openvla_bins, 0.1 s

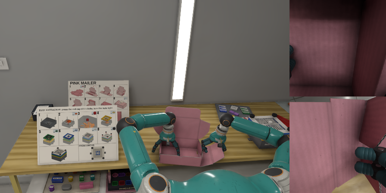R 380 322 1321, -22 85 49, -97 -24 -2, 47, tips 0 -33 130, 12 31 131, -12 31 130. L 126 325 1359, -3 88 48, -99 -7 7, 126, tips 0 75 146, 12 -74 146, -12 -74 146. Base. Camera 944, 3 -88 -48

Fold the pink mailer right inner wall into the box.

125 119 123 128 125 135 90 128 128 128 128 128 128 128 128 128 128 128 128 128 128 128 255 128 128 128 128 128 128 128 128 128 128 128 128
